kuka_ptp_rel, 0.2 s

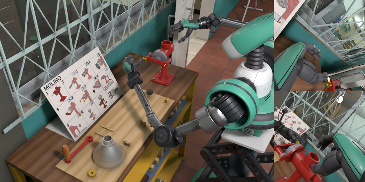R joints 63 80 -41 124 92 -31 2, 517 -178 284, 46 39 -80, 61 52 60, 50, tips 15 15 124, 24 79 125, 6 80 125, -10 40 66, -21 39 59. L joints 46 24 -33 86 74 -29 65, 653 -1 186, 12 -99 0, -98 -12 17, 48, tips 15 -17 125, 23 -80 125, 6 -80 125, -10 -40 66, -22 -39 59. Torso joints 239. Base. Camera -166 1081 1024, 47 -63 -62, -80 -60 0

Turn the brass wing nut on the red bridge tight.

R: PTP_REL {A1 0.00, A2 0.05, A3 0.01, A4 0.05, A5 0.01, A6 0.02, A7 0.02}
R: GRIP(50.0)
L: PTP_REL {A1 -0.02, A2 0.03, A3 0.00, A4 0.06, A5 -0.04, A6 0.01, A7 0.06}
L: GRIP(50.7)
